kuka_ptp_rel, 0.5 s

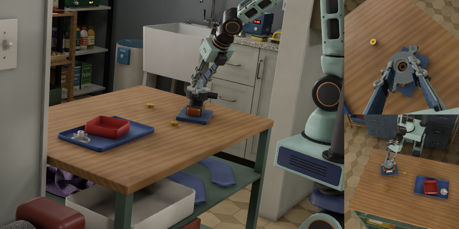R joints -8 6 3 125 -40 25 -118, 526 19 1018, 52 -17 -84, -31 -95 0, 32. Torso joints 324. Base. Camera -704 1561 1469, 63 -72 -28, -73 -67 10

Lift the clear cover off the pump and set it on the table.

PTP_REL {A1 0.35, A2 -1.84, A3 1.52, A4 -4.91, A5 6.75, A6 5.94, A7 -7.04}
GRIP(21.8)
